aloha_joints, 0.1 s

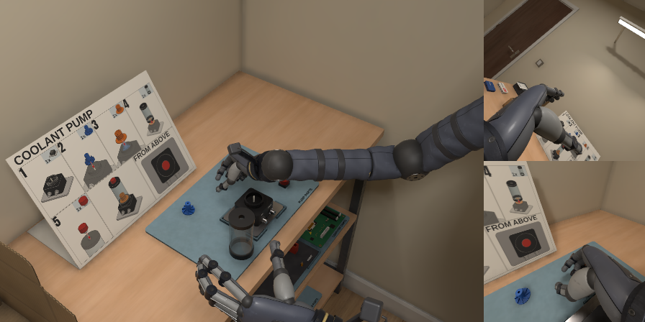R joints 29 12 -25 72 -21 -66 112, 695 -251 901, 57 18 -80, 30 -95 0, 13, tips 15 27 124, 15 66 125, 6 43 74, -10 40 66, -21 39 60. L joints -3 30 -1 129 15 -19 103, 532 206 1227, 60 -79 11, -77 -61 -19, 96, tips 15 12 123, 21 -106 124, 4 -106 125, -13 -107 122, -28 -104 102. Torso joints 816. Camera 426 673 1860, 16 -72 -68, -97 -23 0
[-0.045, 0.530, -0.020, 2.246, 0.264, -0.326, 1.796, 1.00, 0.015, 0.012, 0.123, 0.021, -0.106, 0.124, 0.004, -0.106, 0.125, -0.013, -0.107, 0.122, -0.028, -0.104, 0.102, 0.510, 0.210, -0.438, 1.251, -0.358, -1.148, 1.960, 0.14, 0.015, 0.027, 0.124, 0.015, 0.066, 0.125, 0.006, 0.043, 0.074, -0.010, 0.040, 0.066, -0.021, 0.039, 0.060, 0.816]

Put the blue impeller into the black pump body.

[-0.046, 0.530, -0.019, 2.247, 0.264, -0.326, 1.796, 1.00, 0.015, 0.012, 0.123, 0.021, -0.106, 0.124, 0.004, -0.106, 0.125, -0.013, -0.107, 0.122, -0.028, -0.104, 0.102, 0.510, 0.203, -0.438, 1.199, -0.375, -1.102, 1.983, 0.11, 0.015, 0.028, 0.124, 0.015, 0.063, 0.125, 0.006, 0.043, 0.074, -0.010, 0.040, 0.067, -0.021, 0.039, 0.059, 0.816]
